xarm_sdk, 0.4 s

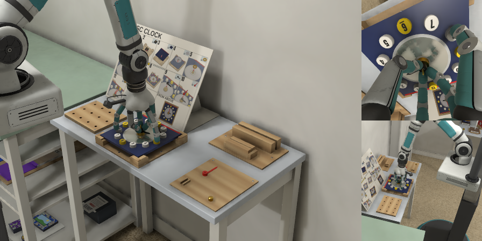R 483 77 57, 6 3 -100, 91 42 6, 10, tips 0 -11 144, 79 -24 148, 8 13 146, -5 12 145, -76 -24 148. Base. Camera -260 -1207 923, 50 71 -49, 81 -58 -1
arm.set_servo_cartesian([482.7, 77.2, 56.5, 176.4, -0.3, 114.6])
arm.set_gripper_position(54)
arm.move_thumb(0.0, -10.5, 143.7)
arm.move_index(78.7, -24.1, 148.4)
arm.move_middle(8.1, 13.0, 145.7)
arm.move_ring(-5.4, 12.0, 145.4)
arm.move_little(-76.3, -23.6, 148.0)
base.move(0.0, 0.0, 0.0)

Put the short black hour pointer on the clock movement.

arm.set_servo_cartesian([482.5, 77.6, 51.4, 172.3, -0.2, 114.7])
arm.set_gripper_position(0)
arm.move_thumb(0.0, 11.7, 126.6)
arm.move_index(63.7, -20.3, 151.6)
arm.move_middle(5.0, 7.0, 143.2)
arm.move_ring(3.2, -3.2, 135.0)
arm.move_little(-64.6, -21.2, 150.2)
base.move(0.0, 0.1, 0.0)
